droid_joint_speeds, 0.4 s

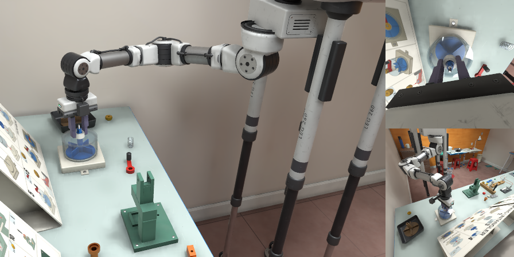R joints 61 79 -85 94 79 -95 101, 766 -137 105, 1 0 -100, -94 -35 -1, 29. Torso joints 646. Base. Camera 870 985 743, -36 -80 -48, -93 36 8

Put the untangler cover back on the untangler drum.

[0.00, 0.01, 0.01, 0.01, 0.01, -0.01, 0.00, 0.58, 0.000, 0.000, 0.000, 0.000]
